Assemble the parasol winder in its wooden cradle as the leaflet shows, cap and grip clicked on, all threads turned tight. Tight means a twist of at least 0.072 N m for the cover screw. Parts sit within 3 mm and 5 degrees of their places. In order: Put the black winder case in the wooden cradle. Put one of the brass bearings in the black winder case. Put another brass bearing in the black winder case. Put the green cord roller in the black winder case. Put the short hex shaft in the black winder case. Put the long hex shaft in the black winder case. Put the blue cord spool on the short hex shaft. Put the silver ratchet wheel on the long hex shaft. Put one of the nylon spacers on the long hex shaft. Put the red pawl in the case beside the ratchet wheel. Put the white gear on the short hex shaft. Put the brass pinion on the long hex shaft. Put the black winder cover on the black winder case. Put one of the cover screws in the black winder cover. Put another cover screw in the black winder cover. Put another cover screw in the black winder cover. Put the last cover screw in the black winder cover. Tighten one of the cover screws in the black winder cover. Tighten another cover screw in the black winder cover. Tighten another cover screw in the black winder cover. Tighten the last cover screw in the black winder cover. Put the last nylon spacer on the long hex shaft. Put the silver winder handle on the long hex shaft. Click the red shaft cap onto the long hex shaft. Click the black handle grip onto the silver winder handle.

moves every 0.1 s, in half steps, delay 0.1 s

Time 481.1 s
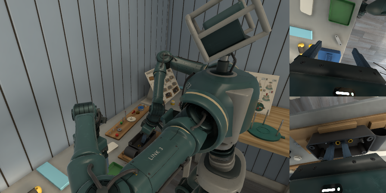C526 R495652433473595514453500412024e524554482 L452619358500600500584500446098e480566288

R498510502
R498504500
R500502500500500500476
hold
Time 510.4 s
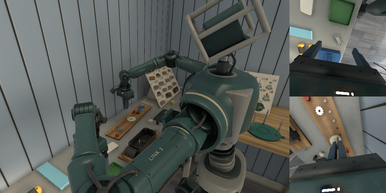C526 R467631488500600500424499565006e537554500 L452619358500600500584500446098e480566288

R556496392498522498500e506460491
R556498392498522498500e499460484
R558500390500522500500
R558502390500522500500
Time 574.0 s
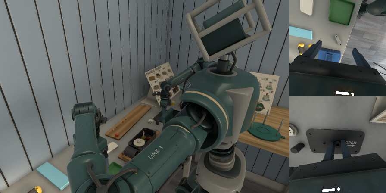C526 R532659511500600500529500596022e597568523 L452619358500600500584500446098e480565288

hold
R500470500
R500438500e521476497 Le500502500
R498406500e525466496
R497388493
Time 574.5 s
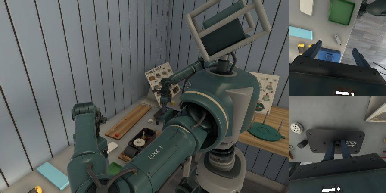C526 R532650511500600500529500596022e599566522 L452619358500600500584500446098e480566288

R492384474
R486396451
R477426419
R468456396e435466502
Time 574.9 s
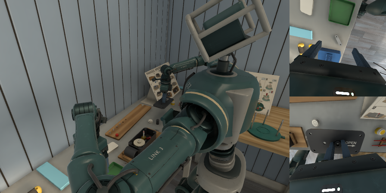C526 R529627503500600500529500596022e602560522 L452619358500600500584500446098e480566288

R466482383e413466498
R465494381e400470492
R465500381
R465500379
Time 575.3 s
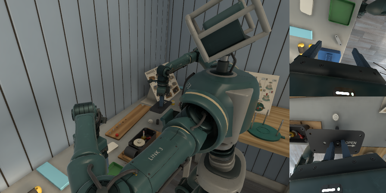C526 R522623478500600501529499596022e584553521 L452619358500600500584500446098e480566288

R467500379
R465500379e382482453
R465500379e382486438
R465500381e390490430
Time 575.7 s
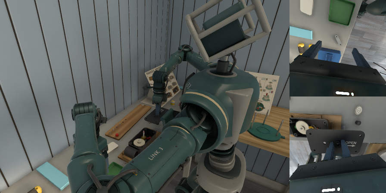C526 R515623453500600501529499596022e559549513 L452619358500600500584500446098e480566288

R469506392e406498430
R474512409498500502500e424504433
R483522443
R490530474
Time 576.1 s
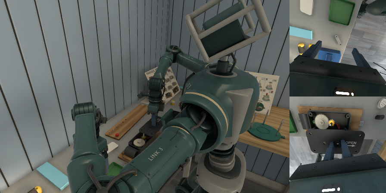C526 R508625431500600500529500596022e537548498 L452619358500600500584500446098e480566288

R497522493
hold
hold
hold
R483490507
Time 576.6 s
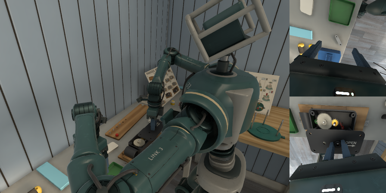C526 R508629429500600500529500596022e534551495 L452619358500600500584500446098e480566288

R462482512
R445494517
R440516519
R457530513
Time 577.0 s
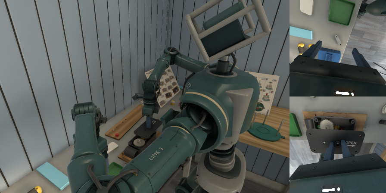C526 R501627431500600500529500596022e534551495 L452619358500600500584500446098e480566288

R481530507
R496518501
hold
hold
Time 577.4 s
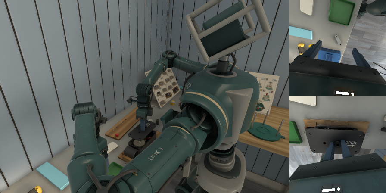C526 R495632433500600500529500596022e532555494 L452619358500600500584500446098e480566288

R500500500
R500502500
R500510500
R500516500500498498500
R500518500
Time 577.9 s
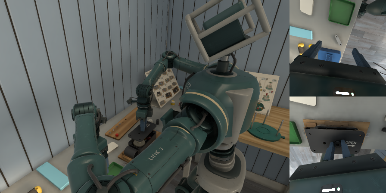C526 R495634433500600500529500596022e532555494 L452619358500600500584500446098e480566288

R500514498
hold
R500502500
hold
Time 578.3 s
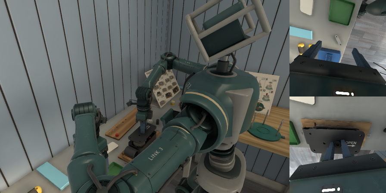C526 R495637433500600500528500596022e531557494 L452619358500600500584500446098e480566288

hold
R500512502
R500526502
R500528502
R500522502
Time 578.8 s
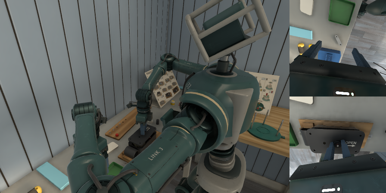C526 R495640433501600500528500596022e531559494 L452619358500600500584500446098e480566288

R500516500
R500512500
R500510498
R503508496
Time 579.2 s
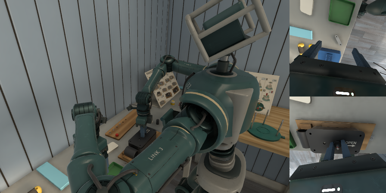C526 R495644434501600500528500596022e530561493 L452619358500600500584500446098e480566288

R502506498
hold
hold
R500502500500500500510
R500502500500500500509
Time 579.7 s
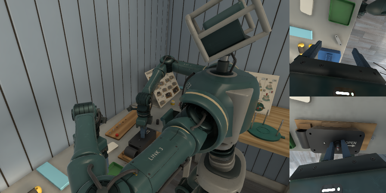C526 R495644433500600500528500596022e530562493 L452619358500600500584500446098e480566288

hold
hold
R500484500
R500456500
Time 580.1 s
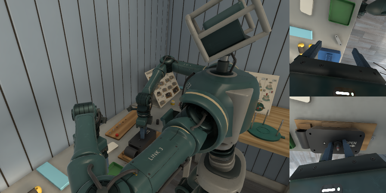C526 R495645433500600500528500596031e530562493 L452619358500600500584500446098e480566288

R492430509500490502500
R480418523500472502500
R462434545500448500491
R447470566500424500500
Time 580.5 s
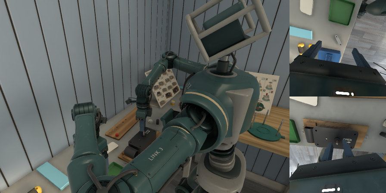C526 R493631435499600500519500598031e533555495 L452619358500600500584500446098e480566288

R437496579500410500500
R434502581500404500500
R435502579500404500500
R436502581500402500500
